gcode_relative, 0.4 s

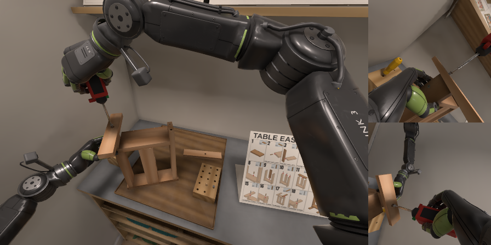R 523 132 473, 68 17 -71, -32 95 -8, 35, tips 12 20 124, 20 70 125, 3 70 124, -14 70 121, -29 69 109. L 514 139 253, 0 -100 0, -100 0 -1, 53, tips 15 -14 124, 21 -82 125, 4 -82 126, -12 -83 122, -27 -77 109. Base. Head -13 38. Camera 106 -17 639, 77 -17 -61, -22 -98 0

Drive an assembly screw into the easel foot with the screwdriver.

T1 G91 G1 X-0.3 Y-0.2 Z-1.6 A0.0 B0.0 C0.0 S20.1
T1 M100 (thumb) 1.2 0.0 0.0
T1 M100 (index) 0.0 -0.1 0.9
T2 G91 G1 X0.0 Y0.0 Z0.0 A0.0 B0.0 C0.0 S38.3
